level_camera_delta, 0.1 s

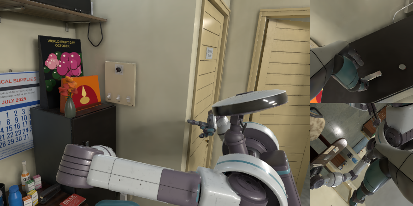R 257 415 1111, -92 -6 -39, 35 29 -89, 83, tips 21 -14 152, 22 125 154, 8 55 93. L -335 624 1142, -86 21 46, -47 -1 -88, 50, tips 21 -23 153, 30 -94 155, 6 -93 155. Camera 1678, 1 24 97, 100 -5 0

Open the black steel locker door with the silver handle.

R500499500500500500499t500500500i500504498m500500500 L470515516500500500483t500491500i500511500m500511500
